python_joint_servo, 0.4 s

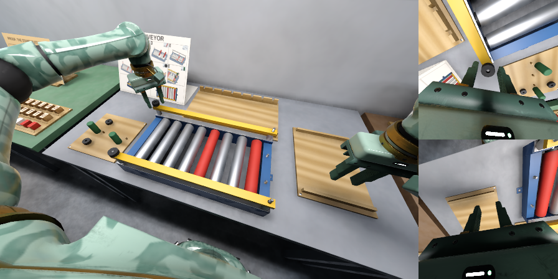R joints 142 55 -126 130 132 -90 92, 399 -243 157, 1 -1 -100, 0 100 -1, 33. L joints 106 56 -95 85 127 -109 117, 558 368 118, 0 1 -100, -80 60 1, 43. Torso joints 247. Base. Head 17 52. Camera 177 22 466, 59 18 -78, 30 -95 0
right.servo_j([2.476, 0.968, -2.203, 2.267, 2.300, -1.569, 1.610])
right.gripper.move(0.033)
left.servo_j([1.853, 0.970, -1.654, 1.487, 2.219, -1.894, 2.043])
left.gripper.move(0.043)
torso.move(0.247)
base.move(0.000, 0.000, 0.000)
head.move(0.302, 0.902)

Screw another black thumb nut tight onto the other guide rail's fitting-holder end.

right.servo_j([2.476, 0.969, -2.203, 2.267, 2.300, -1.570, 1.609])
left.servo_j([1.792, 0.974, -1.561, 1.493, 2.207, -1.949, 1.553])
left.gripper.move(0.000)
head.move(0.300, 0.902)
